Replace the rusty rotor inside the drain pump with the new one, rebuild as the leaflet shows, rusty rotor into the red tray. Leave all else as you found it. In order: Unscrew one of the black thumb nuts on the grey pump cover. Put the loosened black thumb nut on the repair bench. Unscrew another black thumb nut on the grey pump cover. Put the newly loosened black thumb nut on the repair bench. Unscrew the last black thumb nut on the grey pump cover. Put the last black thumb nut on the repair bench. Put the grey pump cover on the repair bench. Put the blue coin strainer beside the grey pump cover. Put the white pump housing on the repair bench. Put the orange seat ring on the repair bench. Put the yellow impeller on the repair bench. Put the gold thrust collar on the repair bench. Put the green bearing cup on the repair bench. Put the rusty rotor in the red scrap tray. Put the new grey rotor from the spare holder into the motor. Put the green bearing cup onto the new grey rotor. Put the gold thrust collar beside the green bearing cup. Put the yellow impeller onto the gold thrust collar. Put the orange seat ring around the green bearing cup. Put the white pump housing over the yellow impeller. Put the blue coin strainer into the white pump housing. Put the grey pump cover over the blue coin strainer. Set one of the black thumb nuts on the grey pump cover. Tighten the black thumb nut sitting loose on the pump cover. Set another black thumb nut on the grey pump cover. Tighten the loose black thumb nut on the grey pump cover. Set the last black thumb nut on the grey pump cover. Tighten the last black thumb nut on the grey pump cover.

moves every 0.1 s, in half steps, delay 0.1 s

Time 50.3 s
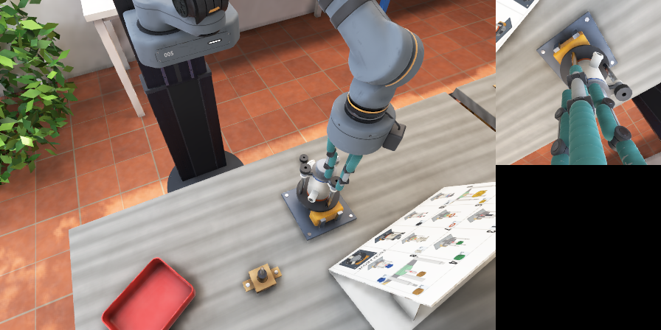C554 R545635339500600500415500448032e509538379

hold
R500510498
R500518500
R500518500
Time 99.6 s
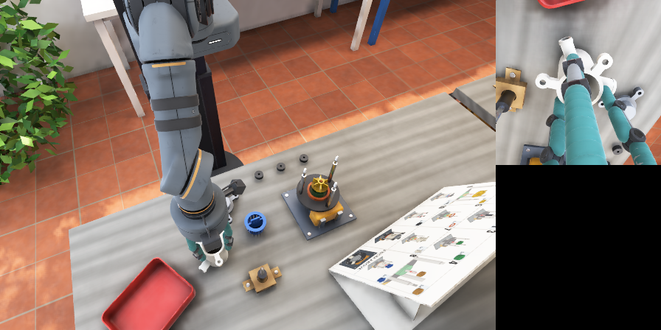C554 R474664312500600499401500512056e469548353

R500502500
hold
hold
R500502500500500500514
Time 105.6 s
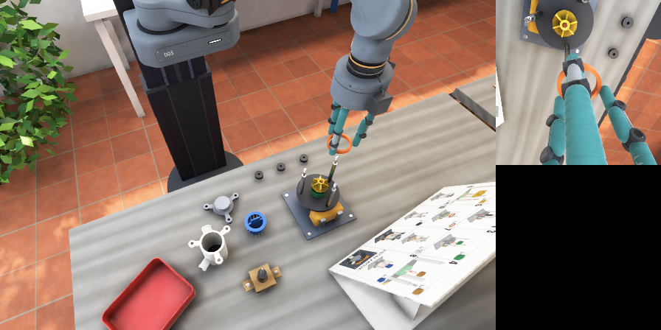C554 R553633367500600500401500511056e515528400

R555520582
R555534580
R553546576
R547562566
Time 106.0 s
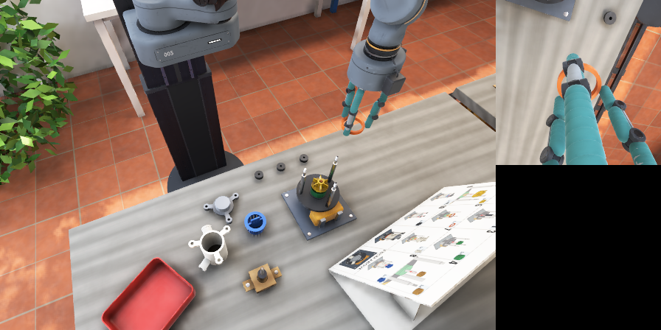C554 R566642387499600500401499512056e524532410

R538574556e544544532
R530586544
R524594534
R518598522
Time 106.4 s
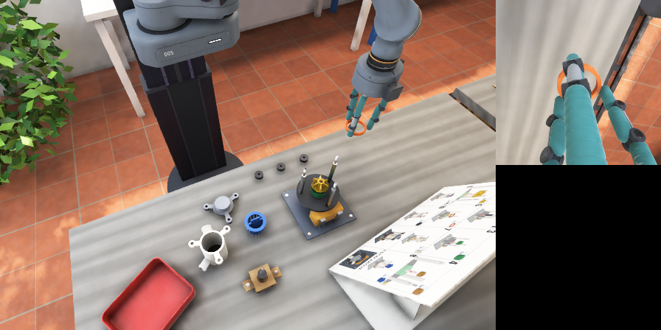C554 R572659396499600500401499512056e534545414

R510598512
R504584504
R502566500
R500540498
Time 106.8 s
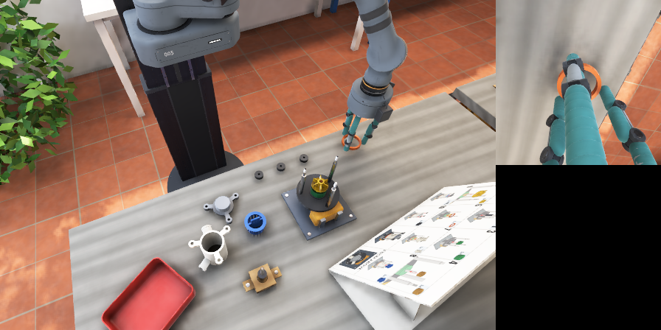C554 R573678398499600500401499512056e540558413

R500518498
R500504500500498498500
R500504500
hold
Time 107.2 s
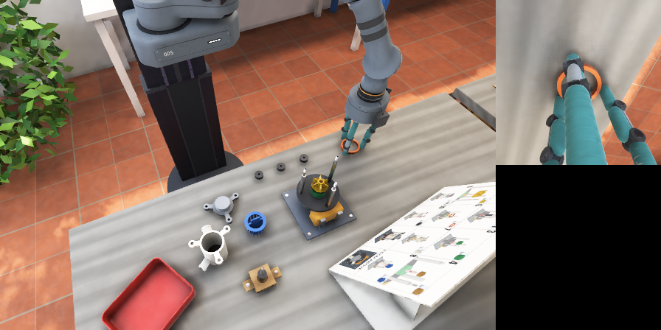C554 R573680398500600500401500511056e540560413

hold
R500504500500500500513
hold
hold
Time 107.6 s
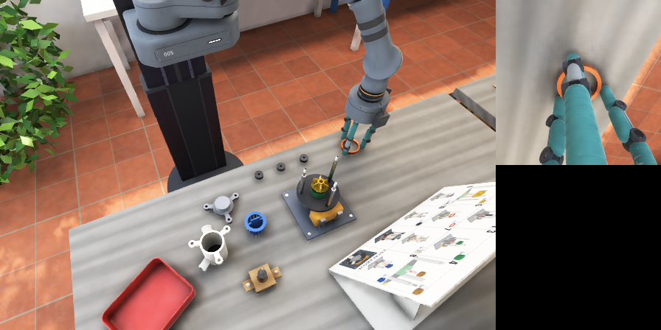C554 R573680398500600500401500511063e540560413

hold
hold
hold
R500484498
R498454498
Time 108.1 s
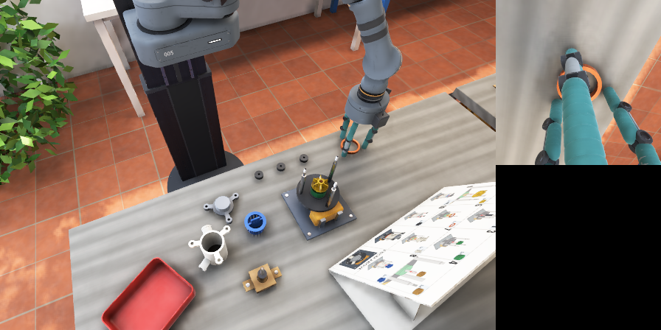C554 R573680398500600500401500511069e540559413

R496426496
R494408494
R490402486
R486402478
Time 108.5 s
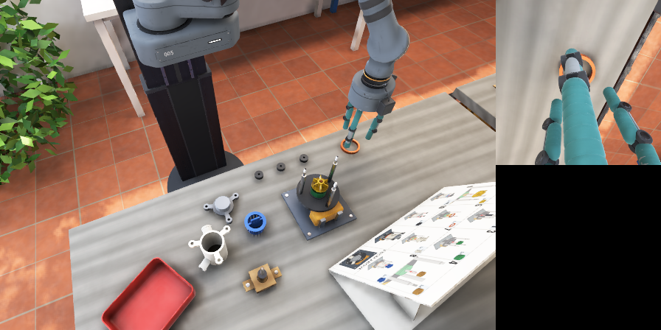C554 R572660396501600500401501511069e534544414

R480408470
R472414460
R464424446500502502463
R455436436
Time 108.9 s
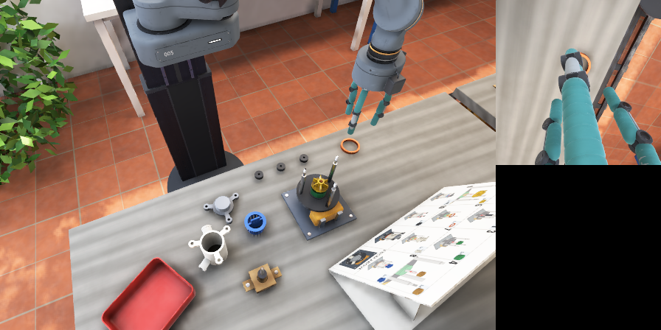C554 R567642389501600500401501511069e524532412

R449450428
R445462422
R443476416
R443488416
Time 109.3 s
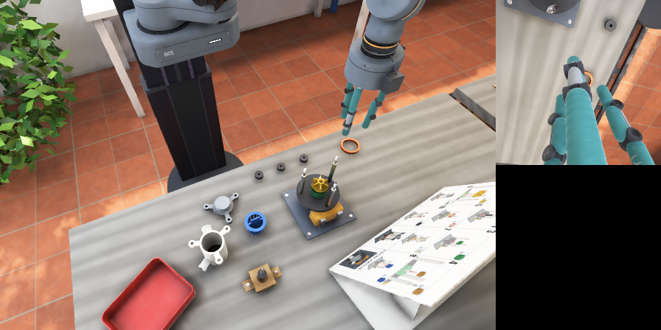C554 R556632373500600500401500511041e515528402

R443496416
R443500416
R451520428
R466554450
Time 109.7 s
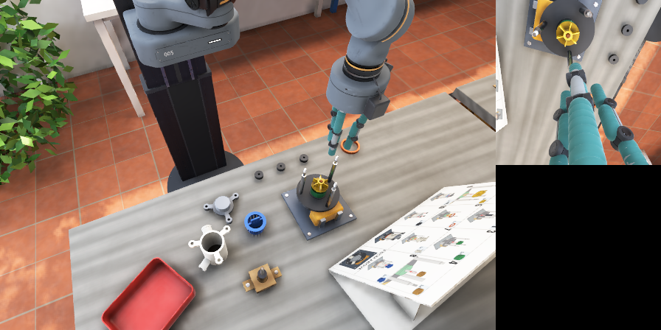C554 R544632354500600500401500511032e508529390

R482570472
R496564490
R500544498
R500518502
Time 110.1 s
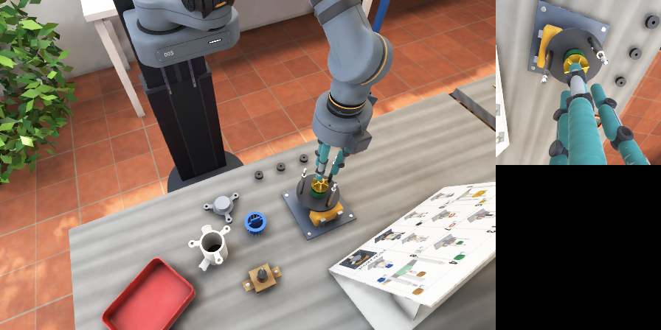C554 R540646349500600500401500511032e510536384

hold
hold
hold
R500526500
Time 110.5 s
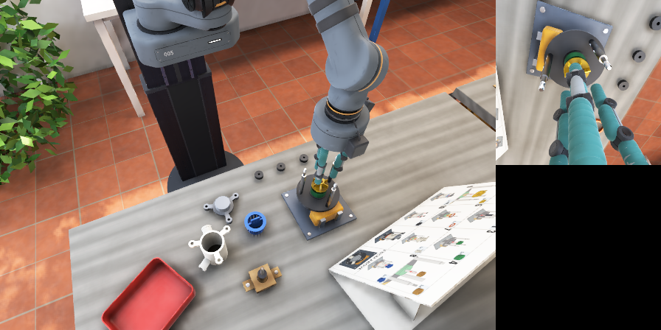C554 R540646349500600500401500512032e510536385

R500548500e514532492
R500548500
R502534500
R500518500
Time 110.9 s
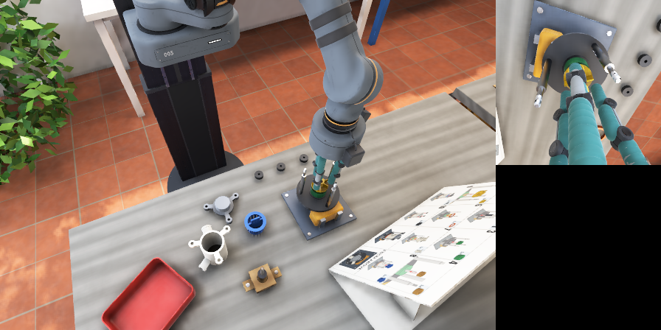C554 R540655349500600500401500511032e513542383

hold
hold
R500500500500500500480
hold
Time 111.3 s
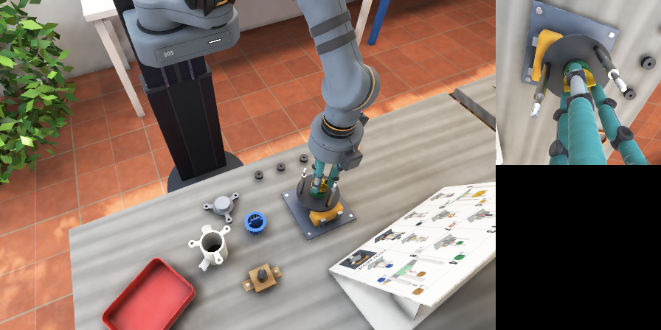C554 R540656349500600500401500512031e513543383

R500500500
hold
hold
hold
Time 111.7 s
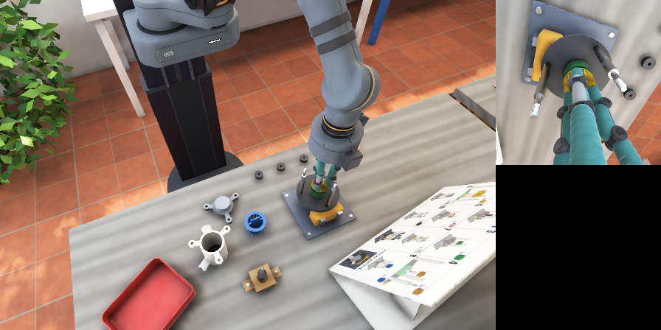C554 R540656349500600500401500512020e513543383

R500494500
R500468500500500500504
R500436500
R500412500
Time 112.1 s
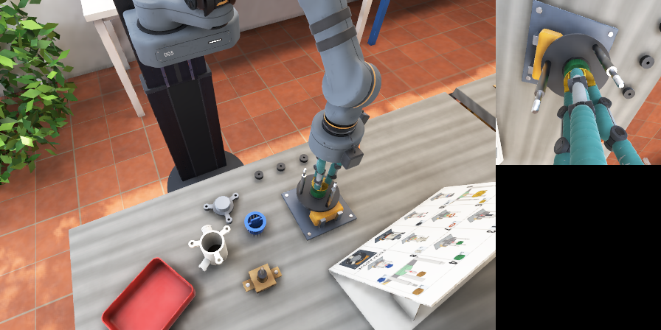C554 R540649349500600499401500512019e511538385

R494404502
R472416502
R444438504
R416472507
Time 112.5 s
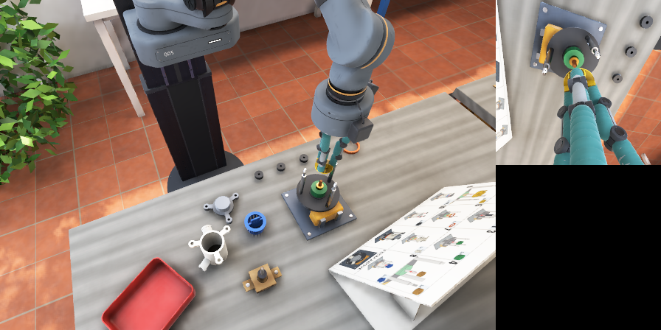C554 R534631349501600499401501511019e503526390

R402502507
R404532507
R414554507
R430574507
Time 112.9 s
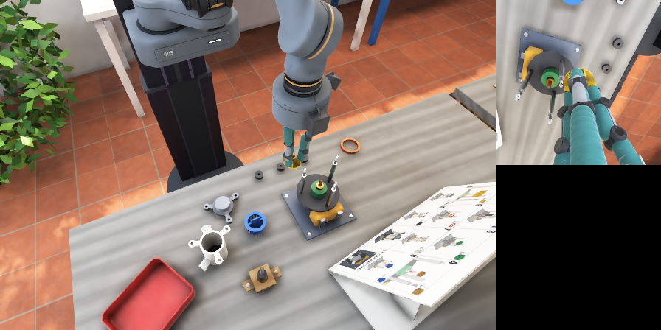C554 R516635350501600500401501511019e494522389

R446586504
R462594502500500500500
R474598502
R484602502
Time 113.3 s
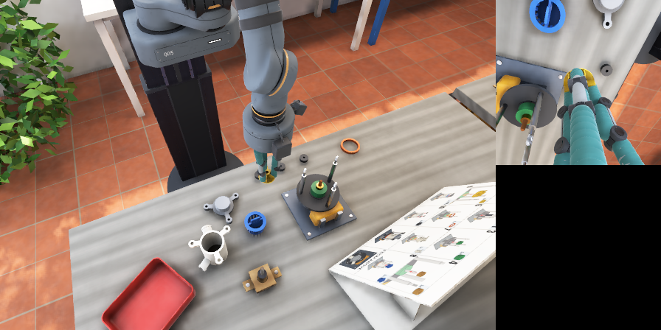C554 R505655351500600501401500512018e493532377

R490600502
R496586500
R500566500
R502540500e506534496
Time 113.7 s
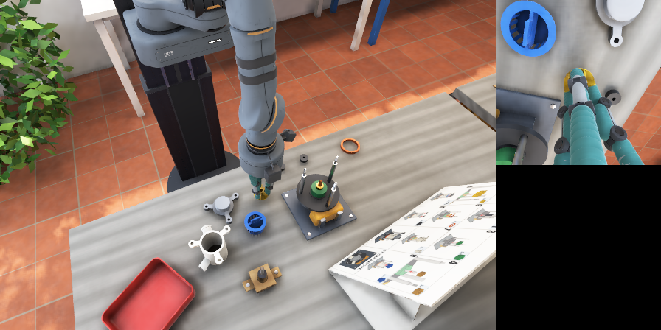C554 R503675352500600501401500512018e496547369

R502516500
R500504500
hold
hold
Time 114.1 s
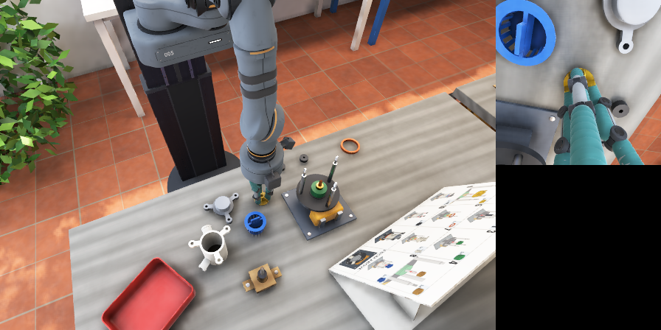C554 R503679352500600500401500512018e496549369

R500502500500500500514
hold
hold
hold
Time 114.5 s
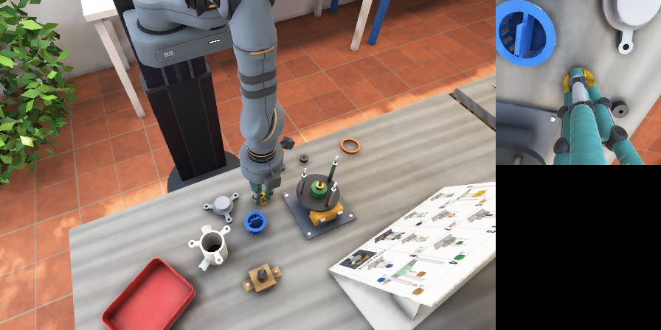C554 R503679351500600500401500512026e496549369

hold
hold
R500482500
R500452500
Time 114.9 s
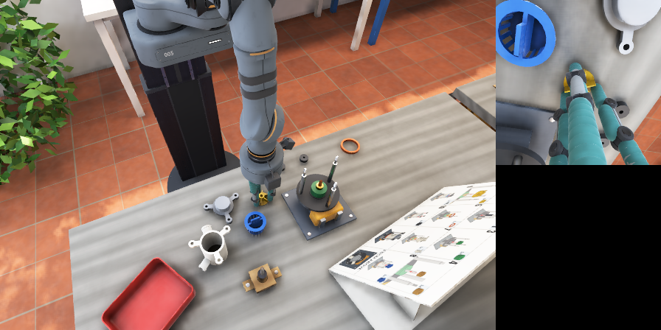C554 R503678351500600500401500512033e496548370

R500424500
R498408500
R498400500
R502400500
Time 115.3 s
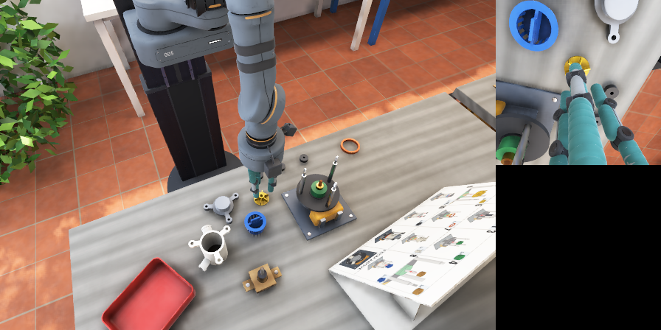C554 R503661351500600499401500512033e492533378

R508400500
R518402498
R538412496502500502496
R562430495
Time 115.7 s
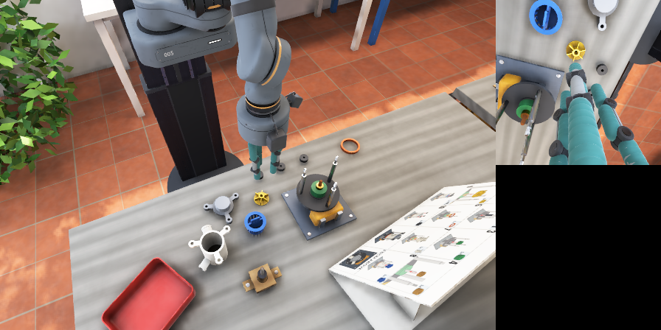C554 R506639351501600499401501512033e490521389

R584454493
R598480491
R602498491
R604506491
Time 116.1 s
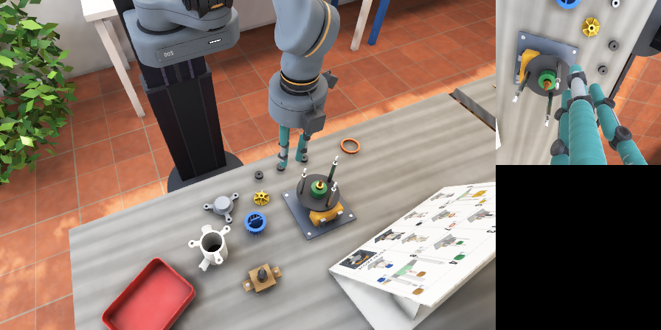C554 R525631350499600500401499512029e500524390

R586526493
R552562496
R524586498
R508594498
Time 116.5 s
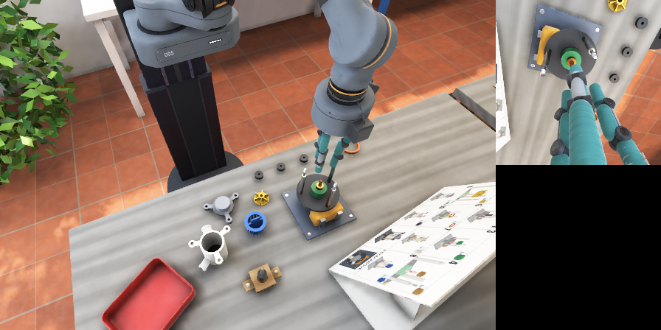C554 R540640349499600501401499512029e510535385

R502586500
R500570500
R498548500
R498526500
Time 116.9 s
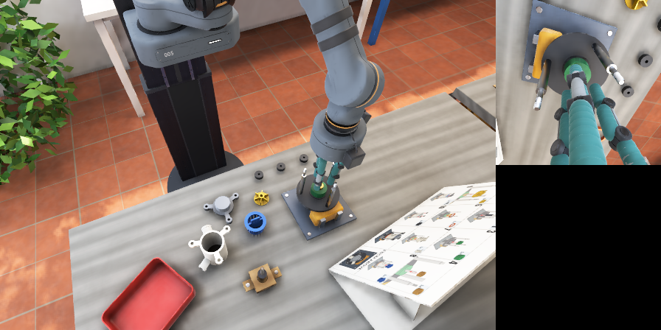C554 R540657349499600501401499512029e513544381

R500512500
hold
hold
R500500500500498500481
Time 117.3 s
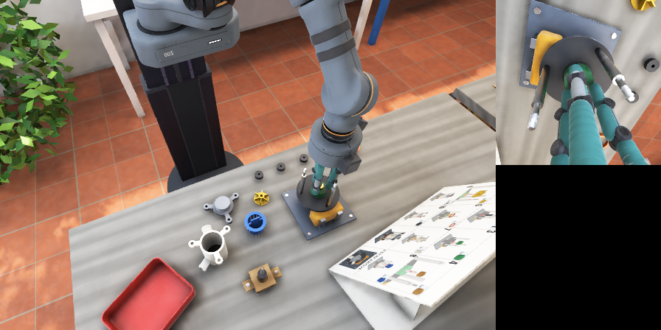C554 R540660349500600500401500512029e513545381

hold
hold
hold
hold
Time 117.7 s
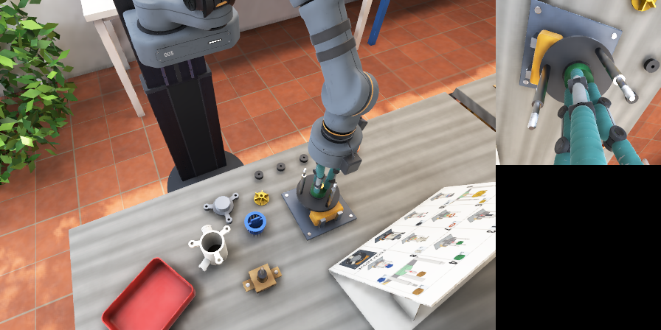C554 R540660349500600500401500511017e513545381

hold
hold
hold
R500468500
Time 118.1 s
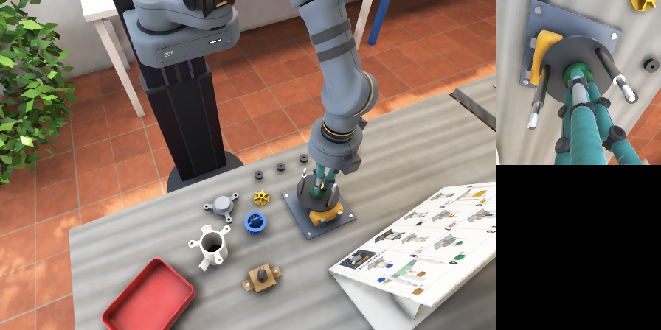C554 R540660349500600500401500511016e513545381

R500434500
R498410502500502500500
R498402504
R504406516
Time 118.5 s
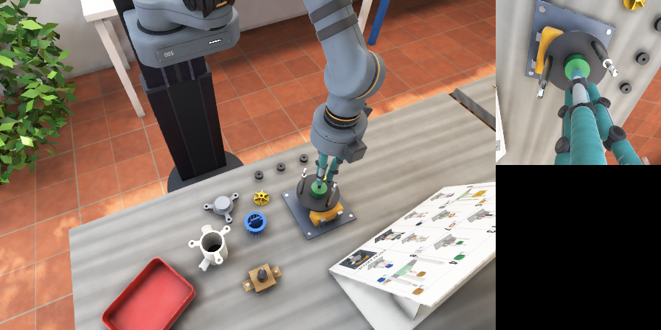C554 R540644349501600499401501512016e509534386

R514422534
R525454566
R533486592
R537500600
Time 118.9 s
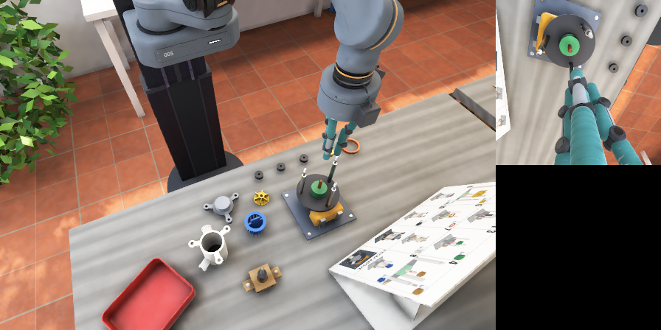C554 R544631359500600500401500511016e509526398

R537508596
R533530586502500500504
R527556574
R518580552
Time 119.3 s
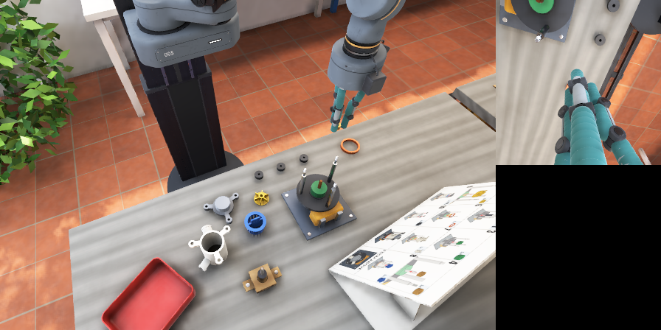C554 R551635380500600500401500512016e516526408

R512594532
R506600516e540556492
R502602506500498498500
R502602500
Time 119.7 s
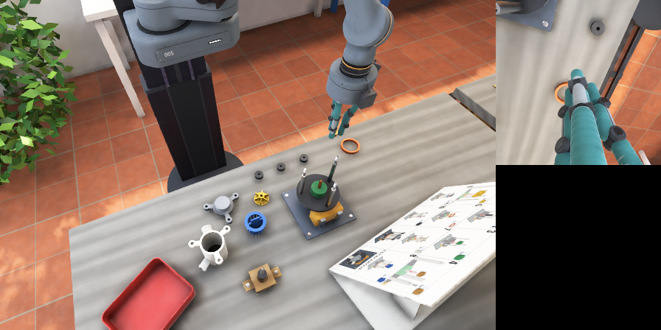C554 R553656386499600501401499512016e525538406

R502598498
R500582498
R500562498
R500536498
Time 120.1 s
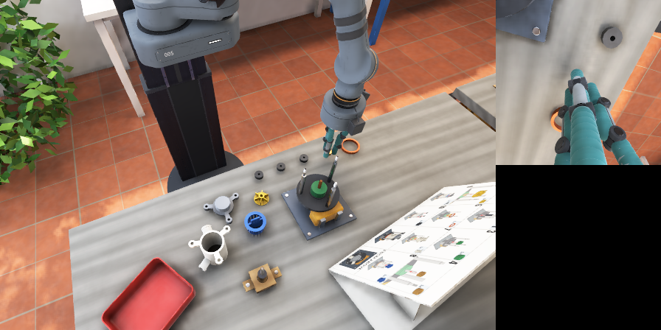C554 R553676386499600501401499511016e531552402

R500516498
R500506500
R500502500
hold
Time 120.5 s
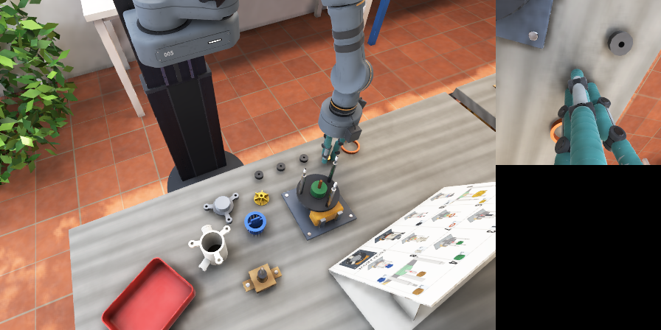C554 R554680386500600500401500511016e531554402

hold
R500502500500500500512
hold
hold
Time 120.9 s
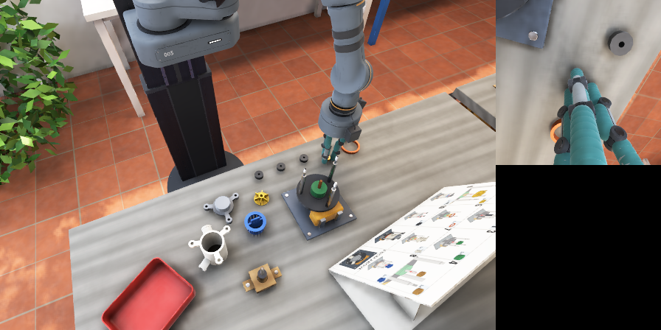C554 R554680386500600500401500511025e531554402

hold
R500482500
R500452500
R500424500
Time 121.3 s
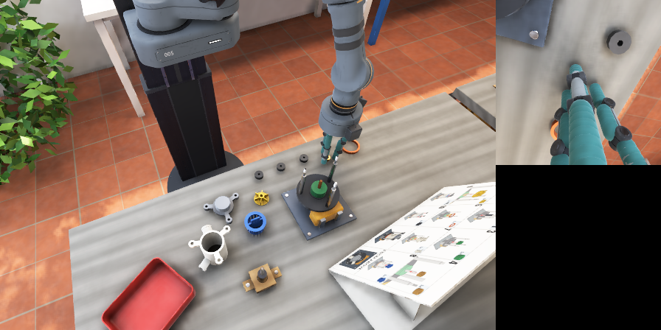C554 R554675386500600500401500511028e530549403

R498406500
R498398498
R498398496
R496400490
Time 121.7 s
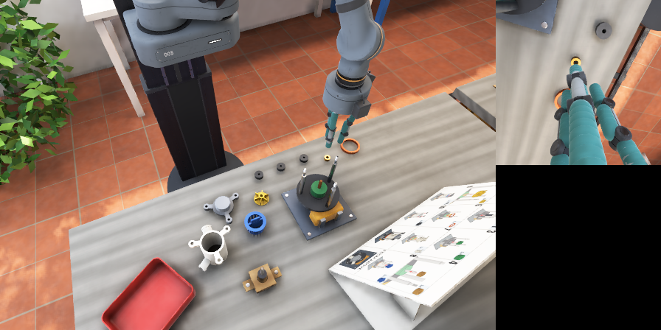C554 R553653386501600500401501511028e522534407

R492402478
R484416456500500502522
R475438430
R469464414
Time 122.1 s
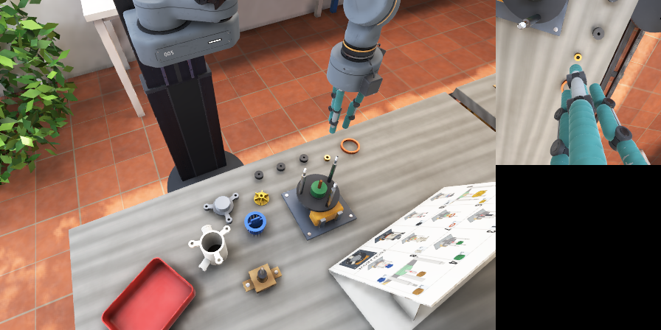C554 R550635377501600499401501511034e514525406

R465486404
R465500400
R465506402
R471530420
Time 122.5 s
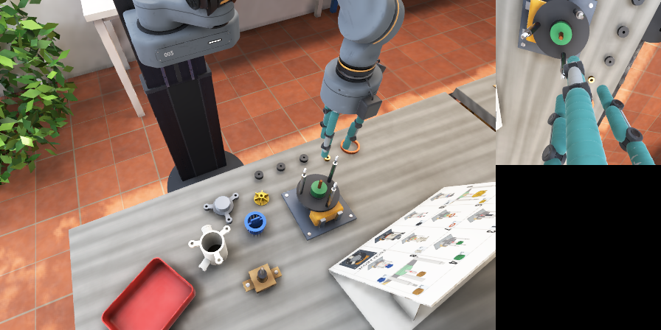C554 R543633355500600500401500511050e509529392

R484566454
R494592482
R500602496
R502592502
